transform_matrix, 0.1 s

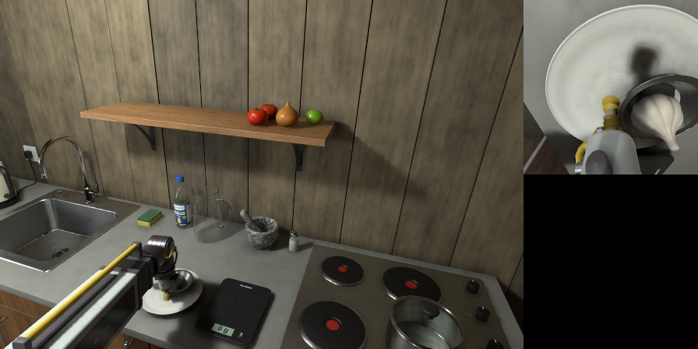R 344 443 0, 0 0 -100, 52 86 0, 0. Camera 265 -372 761, 41 82 -40, 90 -44 2
matrix: -0.856 0.516 0.001 0.344 0.516 0.856 0.000 0.443 -0.001 0.000 -1.000 0.000; gripper: 0.000

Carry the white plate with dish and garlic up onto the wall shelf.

matrix: -0.857 0.516 0.001 0.344 0.516 0.857 -0.001 0.443 -0.001 0.000 -1.000 0.006
